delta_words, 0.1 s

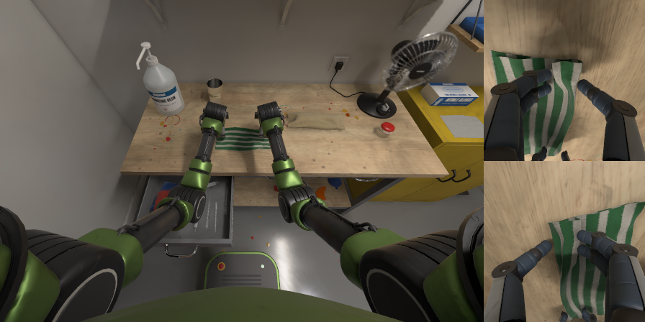R 104 706 619, 0 99 14, -3 14 -99, 35, tips 0 -27 145, 12 25 147, -12 25 147. L -102 706 620, 0 99 14, -3 -14 99, 36, tips 0 27 146, 12 -26 147, -12 -25 147. Base. Head 0 58. Camera 1638, 0 85 53, 100 0 0

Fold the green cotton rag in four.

R up 9 tipaway 0 close 1t500501500i500500500m500500500 L up 9 tipaway 0 close 1t500500500i500500500m500500500 B500500500
